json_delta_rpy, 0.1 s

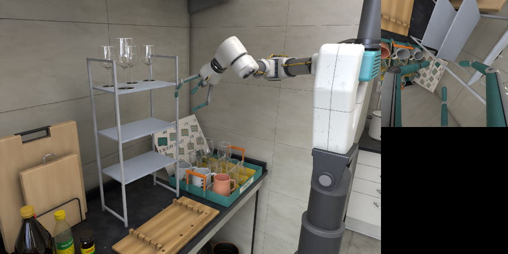R 582 -48 503, 73 -8 -68, 68 -7 73, 89, tips 0 -51 199, 44 25 200, -44 25 199. Base. Camera -143 823 746, 60 -74 -31, -77 -63 1

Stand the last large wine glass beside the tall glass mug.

{"arm": {"position": {"x": 1.1, "y": 18.5, "z": 16.3}, "rotation": {"roll": 0.1, "pitch": -0.2, "yaw": 0.6}}}
